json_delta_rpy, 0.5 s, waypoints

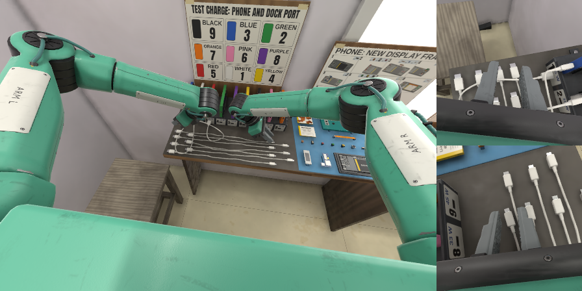R 631 -147 40, -6 -70 -71, -100 9 0, 22. L 605 242 121, 25 66 -71, 93 -36 0, 28. Base. Camera 130 11 631, 58 8 -81, 14 -99 0

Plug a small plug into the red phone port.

{"right": {"position": {"x": 4.7, "y": -6.2, "z": -21.3}, "rotation": {"roll": 0.4, "pitch": 0.2, "yaw": 8.5}}, "left": {"position": {"x": 0.0, "y": 0.0, "z": -0.1}}}
